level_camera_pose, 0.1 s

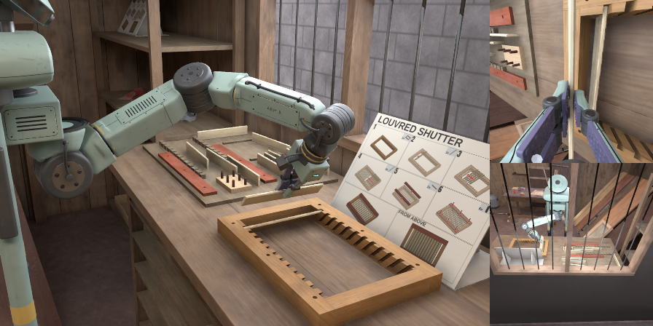R 105 428 1068, -32 80 51, 37 60 -71, 6. Base. Camera 541, 0 32 95, 100 -1 0
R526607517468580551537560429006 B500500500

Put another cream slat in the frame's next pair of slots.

R532610506468578554536563431000
